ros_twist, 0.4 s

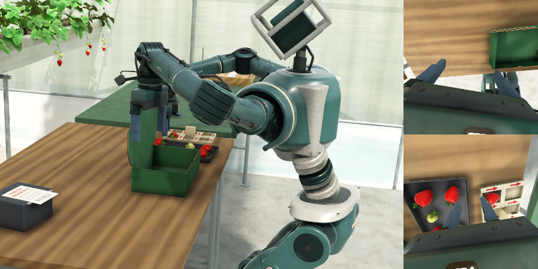R 562 -136 60, 7 -15 -99, 40 -90 17, 44. L 302 379 216, 0 0 -100, 0 -100 0, 110. Base. Camera -493 1601 643, 44 -85 -28, -88 -48 5

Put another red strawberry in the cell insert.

right_twist: {linear: {x: 0.000, y: 0.073, z: -0.004}, angular: {x: -0.12, y: -0.14, z: 1.72}}
right_gripper: {position: 0.044}
left_twist: {linear: {x: 0.000, y: 0.000, z: 0.000}, angular: {x: 0.00, y: 0.00, z: 0.00}}
left_gripper: {position: 0.110}
cmd_vel: {linear: {x: 0.000, y: 0.000}, angular: {z: 0.000}}
